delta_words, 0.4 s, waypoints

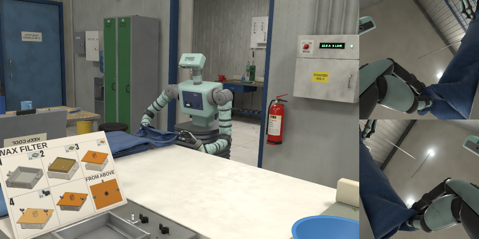R -231 524 2383, -30 -21 -93, 69 -72 -5, 0, tips 13 30 106, 19 42 106, 5 43 106. L 13 526 2167, -89 -21 -41, 15 72 -68, 0, tips 13 -30 105, 18 -43 106, 2 -40 106. Base. Camera 1386, 1 19 98, 100 -3 0

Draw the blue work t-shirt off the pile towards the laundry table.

R right 8 down 7 away 9 tipnear 4 tipleft 4 close 1t502524490i497484492m499492495 L right 8 down 8 away 9 tipnear 4 tipleft 4t502477491i497516493m502508495
